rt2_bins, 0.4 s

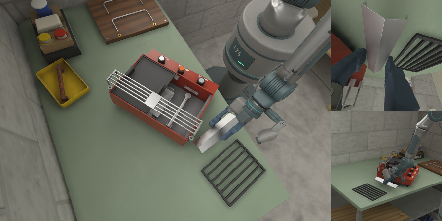R 506 295 56, 59 15 -80, -15 99 7, 51. Base. Camera 828 322 714, -25 -30 -92, -87 49 7

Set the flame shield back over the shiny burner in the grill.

0 103 129 168 126 128 139 139 128 128 128
